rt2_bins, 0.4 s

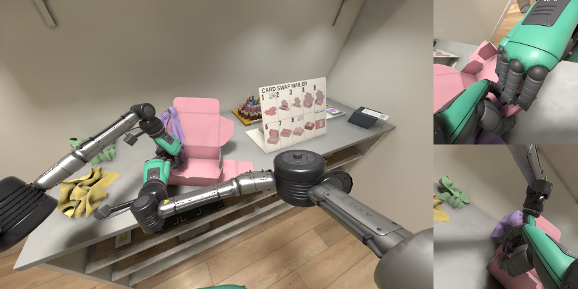R 489 160 68, 54 8 -84, 83 12 55, 27, tips 15 28 123, 21 72 125, 3 69 124, -12 66 121, -28 68 109. L 557 139 46, 7 28 -96, 24 93 29, 38, tips 15 -20 124, 23 -73 125, 6 -72 125, -10 -40 66, -21 -39 59. Base. Head -6 33. Camera 149 -9 489, 75 -9 -66, -10 -99 1

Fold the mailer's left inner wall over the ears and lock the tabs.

0 128 128 128 128 128 128 190 128 128 128 128 128 128 128 128 128 128 128 128 128 128 128 130 125 166 92 136 131 123 128 130 128 128 128 128 128 128 128 128 128 128 128 128 128 128 128 128 128 128
